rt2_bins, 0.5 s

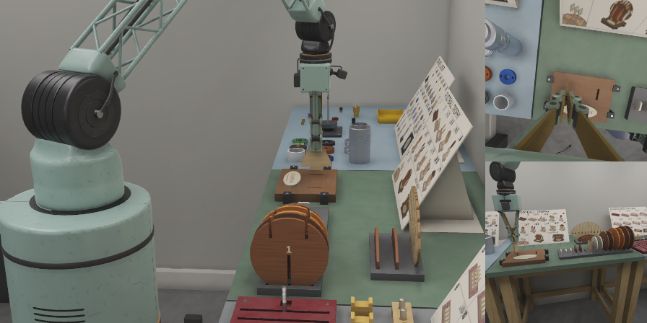R 779 -434 99, 0 0 -100, -100 1 0, 5. Base. Camera -1321 -517 700, 95 13 -29, 13 -99 -3

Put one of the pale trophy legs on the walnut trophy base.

0 127 129 122 128 128 128 255 128 128 128
